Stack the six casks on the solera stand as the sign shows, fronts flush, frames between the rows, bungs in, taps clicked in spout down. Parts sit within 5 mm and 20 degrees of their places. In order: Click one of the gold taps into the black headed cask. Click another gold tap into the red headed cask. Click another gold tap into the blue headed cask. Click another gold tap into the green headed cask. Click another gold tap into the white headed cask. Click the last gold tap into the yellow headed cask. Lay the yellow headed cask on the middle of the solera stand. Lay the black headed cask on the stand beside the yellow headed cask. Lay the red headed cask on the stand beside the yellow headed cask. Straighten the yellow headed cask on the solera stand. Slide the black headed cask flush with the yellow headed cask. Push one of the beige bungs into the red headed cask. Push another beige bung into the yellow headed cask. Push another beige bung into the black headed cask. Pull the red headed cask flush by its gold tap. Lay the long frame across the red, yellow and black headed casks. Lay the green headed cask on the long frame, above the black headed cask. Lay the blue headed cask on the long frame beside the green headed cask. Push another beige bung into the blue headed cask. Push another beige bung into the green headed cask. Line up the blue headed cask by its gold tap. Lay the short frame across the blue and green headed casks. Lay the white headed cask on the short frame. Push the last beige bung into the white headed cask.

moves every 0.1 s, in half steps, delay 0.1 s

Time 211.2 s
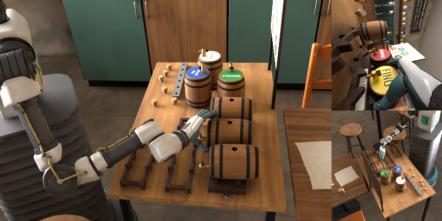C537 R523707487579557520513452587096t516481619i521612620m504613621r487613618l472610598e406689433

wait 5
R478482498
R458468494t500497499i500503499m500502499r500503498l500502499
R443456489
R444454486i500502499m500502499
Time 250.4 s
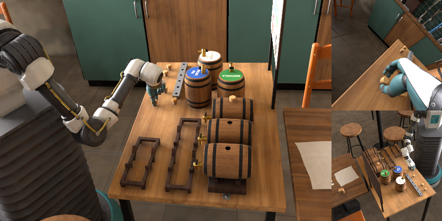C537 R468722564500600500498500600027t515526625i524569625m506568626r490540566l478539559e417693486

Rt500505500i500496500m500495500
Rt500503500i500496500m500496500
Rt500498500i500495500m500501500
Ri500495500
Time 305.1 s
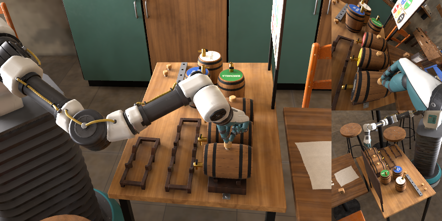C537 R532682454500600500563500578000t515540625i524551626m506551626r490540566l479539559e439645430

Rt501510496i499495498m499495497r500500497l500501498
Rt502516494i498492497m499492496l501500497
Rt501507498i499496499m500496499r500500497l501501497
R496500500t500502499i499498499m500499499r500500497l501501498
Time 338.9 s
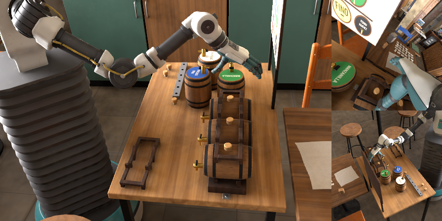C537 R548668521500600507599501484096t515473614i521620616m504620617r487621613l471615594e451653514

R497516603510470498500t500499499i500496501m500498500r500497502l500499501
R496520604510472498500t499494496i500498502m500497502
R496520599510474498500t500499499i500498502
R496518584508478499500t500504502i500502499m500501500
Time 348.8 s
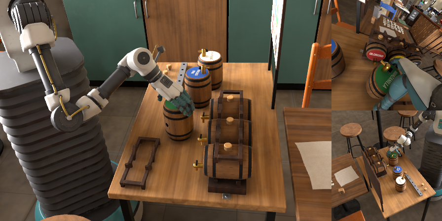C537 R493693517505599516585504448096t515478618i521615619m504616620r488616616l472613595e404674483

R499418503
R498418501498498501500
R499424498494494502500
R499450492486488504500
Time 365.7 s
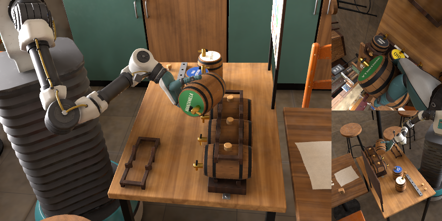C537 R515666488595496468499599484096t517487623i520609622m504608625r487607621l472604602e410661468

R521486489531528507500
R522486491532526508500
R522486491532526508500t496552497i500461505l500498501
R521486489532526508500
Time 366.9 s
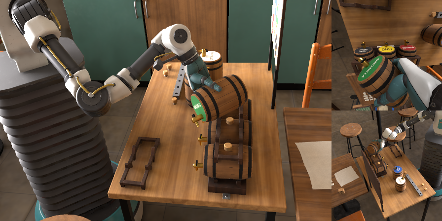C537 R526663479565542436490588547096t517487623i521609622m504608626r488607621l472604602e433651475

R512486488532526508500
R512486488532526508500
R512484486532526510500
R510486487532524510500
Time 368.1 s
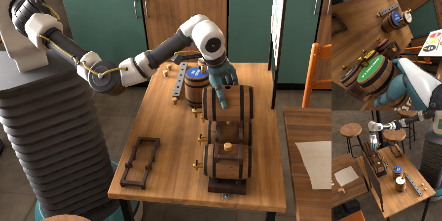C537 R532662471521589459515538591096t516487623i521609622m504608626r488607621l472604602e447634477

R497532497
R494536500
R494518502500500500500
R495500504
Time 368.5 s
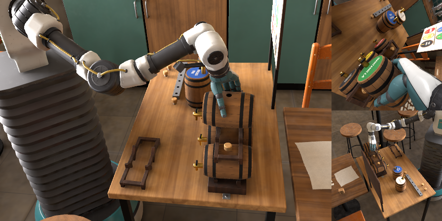C537 R532668470519591464519532593096t516487623i521609622m504608626r488607621l472604602e446635476

hold
hold
hold
hold
R494492500
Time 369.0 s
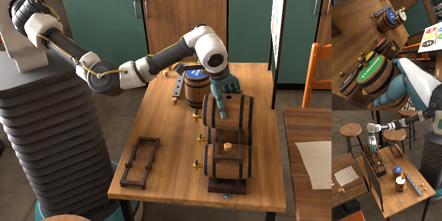C537 R532669471518592464519532593096t516487623i521609622m504608626r488607621l472604602e446635476

R492490501
hold
hold
R494492502
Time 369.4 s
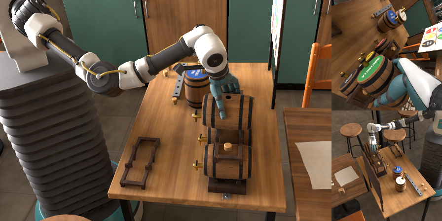C537 R532668471518591464519532593096t516487623i521609622m504608626r488607621l472604602e445635475

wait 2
R497498499497496499500t496553497i500460505m501471500r502485503
R499508498494492500500
R500520500494490500500
R499526503496494500500
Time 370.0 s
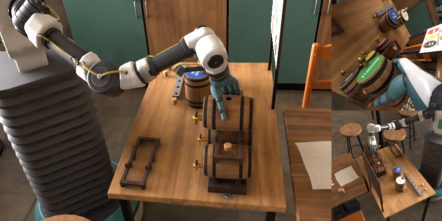C537 R532670470519591463516535592096t516487623i522609622m505608626r488608621l472604602e446636476

R496524502
R494516502
R496504502
hold
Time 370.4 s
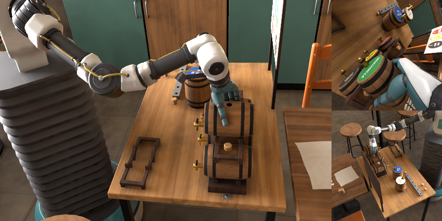C537 R533676470520590462515536592096t516487623i522609622m505608626r488608621l472604602e446638478

hold
Rt497551498i499463505m500475501r501487503
R496498502t498525504i499482505m500487502r500493502
Rt500499500i500500501m500501500r500501500
Rt500498500i500502499m500502499r500502499l500503498
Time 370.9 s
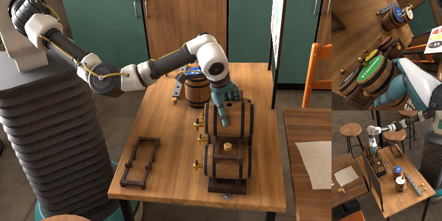C537 R533676470521590462515536592096t516487622i522610622m505609626r488608621l472604602e446638478

Rt500497499i500503498m500504497r500504497l500505497
Rt500494497i500508492m500511492r500509494l500511492
Rt498492494i499509490m500507494r500507495l500508495
Rt499493494i499509490m499504497l500504497
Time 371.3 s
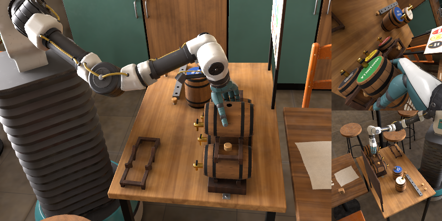C537 R533676470520590462515535592096t516480620i522617618m505616621r488614617l472612597e446638478

Rt499499498i499500500r499501499
Rt502502501i500494506
Rt501503502m500499500
hold
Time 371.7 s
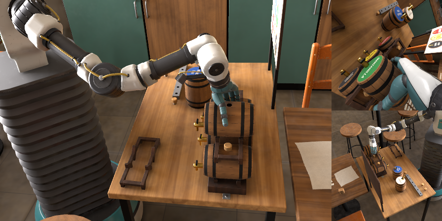C537 R533676470520590462515536592096t516476617i521617617m504617619r487617615l472613595e446638478

hold
hold
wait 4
R490472513
R486448523t499501500r500500501
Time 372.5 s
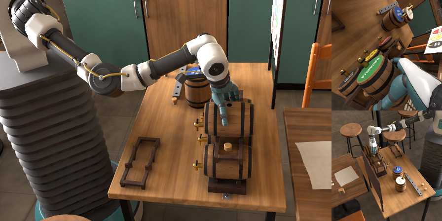C537 R533676470520590462515536592096t516477617i521616618m504616619r487617615l472613595e446638478

R480426530t499505501i499497501m500499500
R479428533t499499499i500499500
R480444541498498496500t500503501i500498501
R481468553500494494500t500498500i500501500m500500501
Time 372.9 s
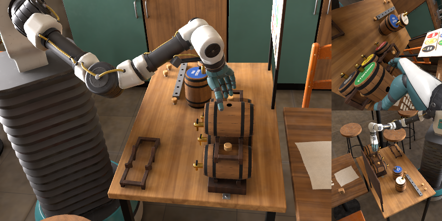C537 R530664476521590462515536592096t515479618i521614619m504615619r487617616l472613595e445636475

R476492577499490487500i500501500
R470506599499486483500
R461522614502482478500
R457530615503480475500
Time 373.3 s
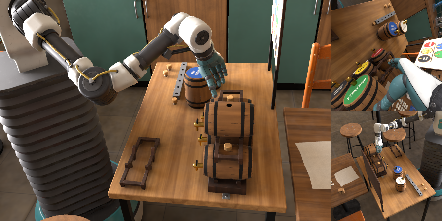C537 R526663491531587463511536593096t515479618i521615619m504616620r487617616l472613595e439637470

R454538613506478474500
R453540611508478473500
R450544608510478472500
R446544605514478470500
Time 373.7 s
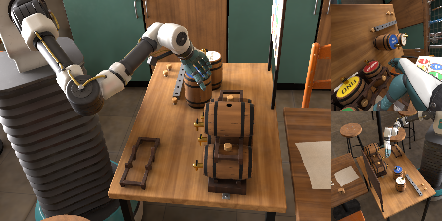C537 R517670513551581471504531595096t515479618i521615619m504616620r487617616l472613595e430641464

R440546601516476470500
R438546595517476469500
R439544586519478468500
R440544579521480467500
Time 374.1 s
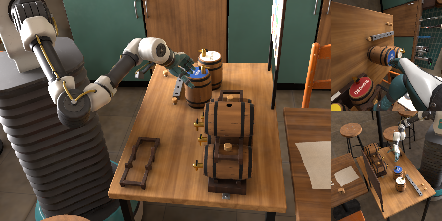C537 R507679532569571488495521598096t515479618i521615619m504616620r487617616l472613595e419652465

R445548575521480467500
R451552575520482466500
R460556575522486465500
R465560573520490466500
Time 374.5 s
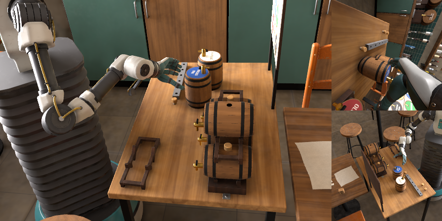C537 R497688547584554507486509599096t515479618i521615619m504616620r487617616l472613595e400669474

R472552564518492471500
R479542554513494475500
R502530536509496485500
R523522523504498494500
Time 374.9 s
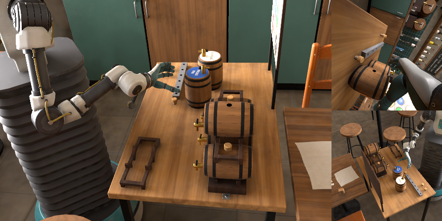C537 R493698559592535516482500598096t515479618i521615619m504616620r487617616l472613595e382681494

R526510511
R513504505500500500500
hold
R499496503
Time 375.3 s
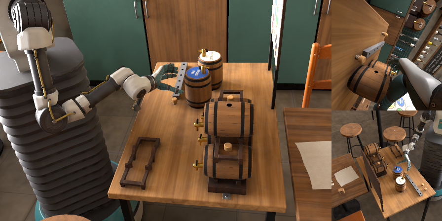C537 R496699560592534517482500598096t515479618i521615619m504616620r487617616l472613595e385682496

hold
R512502504499500498500
R536516509500500494500
R555524512501500491500
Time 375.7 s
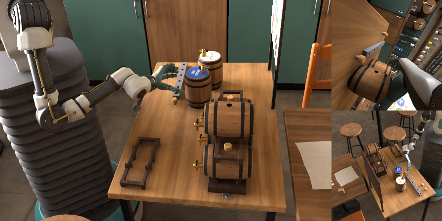C537 R499700561593533517482500598096t515479618i521615619m504616620r487617616l472613595e387683497

R560524514
R557518511
R557516511
R547514509
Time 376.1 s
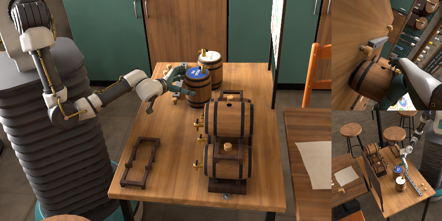C537 R509704563594530517482500598096t515479618i521615619m504616620r487617616l472613595e394683501

R534508508
R518504506
R508500503
R501498502
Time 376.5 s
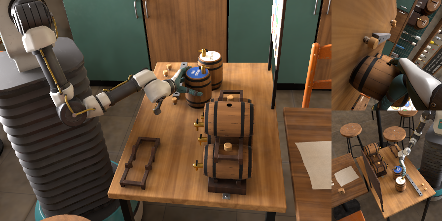C537 R515707564594531517482500598096t515479618i521615619m504616620r487617616l472613595e400683504

hold
Rt500505502i500495503m500495503r500494503l500496504
hold
Rt500504502i500495503m500494503r500494503l500495504
Ri500495503m500494503r500495503l500496503
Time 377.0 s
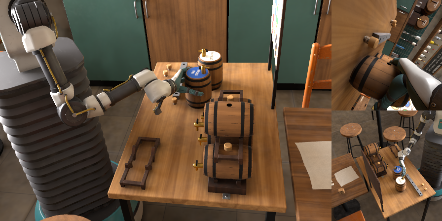C537 R515707564594531517482500598096t515482620i521611621m504611623r487612619l472610598e401683504

Rt500496498i500501500m500495502r500496502l500500499
Rm500495502r500496502
Ri500500499m500495500r500495501
Rm500495500
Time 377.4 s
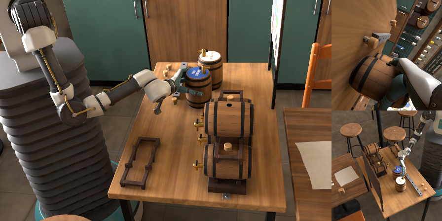C537 R515707564594530517482500598096t515479618i521611622m504605625r487606622l472608600e401683504

Rt500510504i500492503m500497501r500496500l500496503
Rt500534507i499480506m500491502l500496503
Rt502556503i499468506m500484501r500492501l500495503
Rt502560499i499467504m500480500r501489502
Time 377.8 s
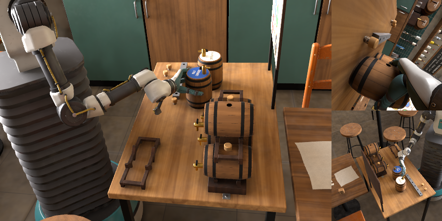C537 R515707564594530517482501598096t515484621i521606624m504604626r487604621l472606601e401683504

Rt502561497i499465504m500478499r501488502
hold
hold
Rt500560497r501488502l501496502
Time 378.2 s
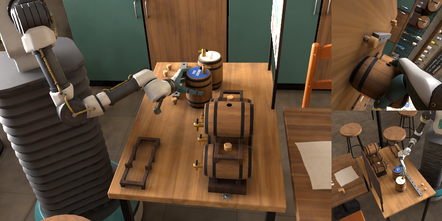C537 R515706564594530516482501598096t517486622i521606624m503604625r487604621l472605602e401683505

hold
R498496501
R500478500t498559497i500463505m502477500
R500454500
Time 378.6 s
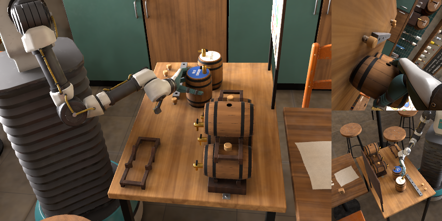C537 R515706564594530517482501598096t519486622i520607623m503605625r487604621l472605602e401683505

R499434503t493558497l501496502
R499426503t489559496i499461504l501497502
R496446502
R496470502t487559496i500462504
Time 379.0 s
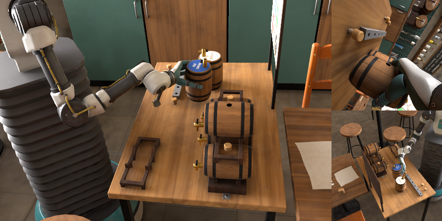C537 R515695564594531517482500598096t520486622i521606624m504604626r487603622l472603603e402682503

Rl501499501
Rt489559496l501500500
hold
hold
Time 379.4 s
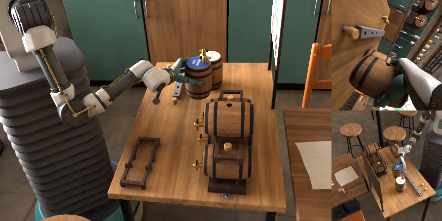C537 R515694564594531517482500598096t517487622i522607623m504605626r488604621l473605602e402682503

hold
R499496503t490556496m501475500r501486502
hold
hold
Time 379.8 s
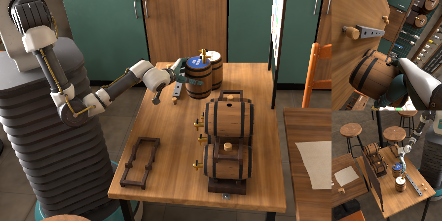C537 R516694564594531517482500598096t515486622i522607624m505605626r488605621l473606601e402682503

hold
hold
R504482494504508505500
R512472486510516509500t494556497r501485503l501496502
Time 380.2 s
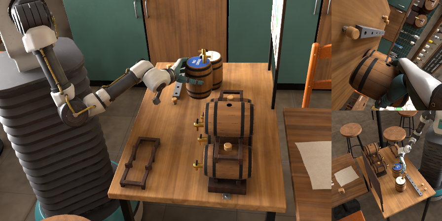C537 R516694564594532516484499599096t513486622i522606624m505605626r488605621l473606601e402682503

R520458481518526512500
R520454476521530515500
R523450473524532516500t495556497r500485503l499499500
R523450471524532516500
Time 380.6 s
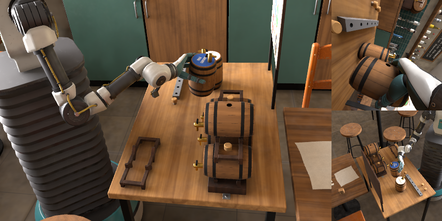C537 R520688559592539505500488599096t513485622i523606624m505605626r489606622l474604602e403683505

R524450470523532514500t496555497l499501500
R523450471523532514500
R523452471522534512500t498553497i498462504
R520454470522534512500l501496502
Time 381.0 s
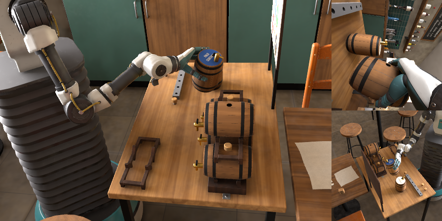C537 R525679552586549492525472593096t513487622i523606624m505605626r489606622l473607601e407682507

R518456471522534512500t499553498m499475500l501495503
R517456469524534512500
R517458469524534510500l500499501
R516460470523534508500t497554498i498461504l500498501
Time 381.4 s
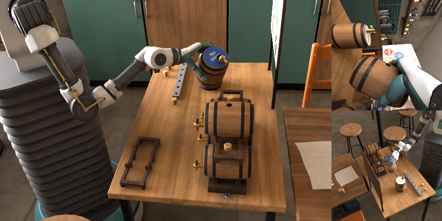C537 R529672546579559482547461579096t516486622i522607624m505605626r488605622l473605602e412681509

R515460468522536506500
R513464469524536505500l501497502
R512466467523536503500t495553498l501496502
R511470465523536503500
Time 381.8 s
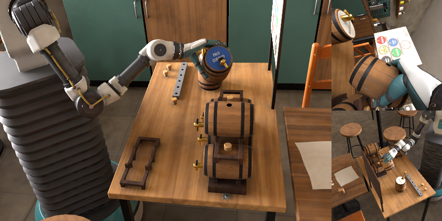C537 R533667539571566474566453559096t517487622i522606624m504604626r488604622l472604603e416680511

R511470465522536502500t494554498l501499500
R510472466522536502500l501502499
R508474466522536500500
R508476466521538498500
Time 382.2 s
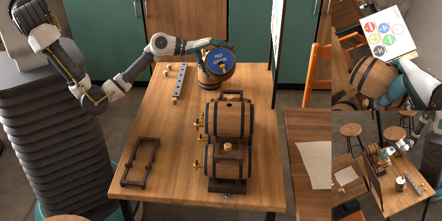C537 R535663533563571469577447537096t517487622i521606624m504605626r488604622l473604602e420679513

R508478466521538498500m501475499l501498501
R506478467520538496500l500496502
R504480468520536496500
R504484468517536495500i499461504l500499500
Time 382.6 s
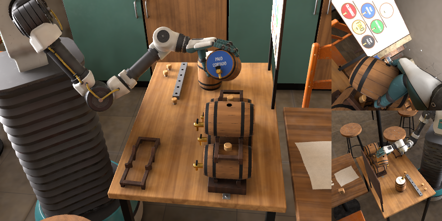C537 R537660525555575464582443505096t516486622i522606624m504605626r488604622l473603603e425676516

R503484471517538493500r501485503l500502499
R502486473517538493500
R501486476518538490500
R501486476518538490500
